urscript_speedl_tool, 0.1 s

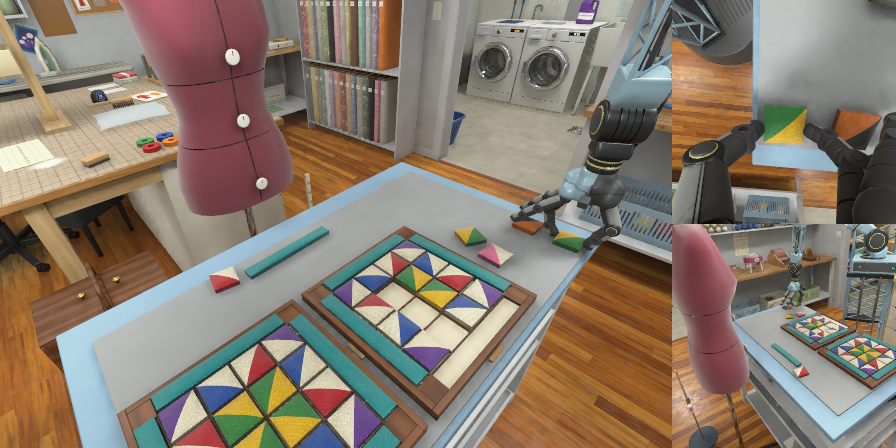R 544 531 654, 1 100 0, -71 1 71, 52, tips 0 -39 176, 30 125 157, 0 37 178, -30 125 157. Base. Camera 563, -3 58 81, 100 5 0

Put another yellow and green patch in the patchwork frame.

speedl(in_tool([0.000, 0.000, 0.000, 0.00, 0.00, 0.00]), a=5)
rq_move(193)
set_thumb([0.000, 0.000, 0.000])
set_index([0.000, -0.037, 0.021])
set_middle([0.000, -0.047, -0.006])
set_ring([0.000, -0.031, 0.031])
set_base([0.000, 0.000, 0.00])
